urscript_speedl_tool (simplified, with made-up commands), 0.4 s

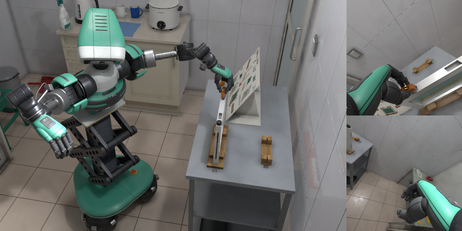R -383 834 894, 0 100 0, 89 0 -46, 30, tips 15 25 125, 21 69 125, 4 69 126, -13 70 121, -27 72 109. L 232 973 1445, 6 100 -3, -98 6 18, 9, tips 15 -34 124, 24 -57 126, 6 -59 125, -10 -43 56, -22 -42 51. Base. Camera 2049, -1 61 79, 100 1 0

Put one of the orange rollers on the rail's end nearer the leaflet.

right: speedl(in_tool([0.000, 0.000, 0.000, 0.00, 0.00, 0.00]), a=5)
right: rq_move(177)
right: set_thumb([0.000, 0.000, 0.000])
right: set_index([0.000, 0.000, 0.000])
right: set_middle([0.000, 0.000, 0.000])
right: set_ring([0.000, 0.000, 0.000])
right: set_little([0.000, 0.000, 0.000])
left: speedl(in_tool([0.002, 0.000, 0.014, 0.10, 0.04, -0.19]), a=5)
left: rq_move(255)
left: set_thumb([0.000, 0.000, 0.000])
left: set_index([0.000, 0.000, 0.000])
left: set_middle([0.000, 0.000, 0.000])
left: set_ring([0.000, 0.000, 0.000])
left: set_little([0.000, 0.000, 0.000])
set_base([0.000, 0.000, 0.000])
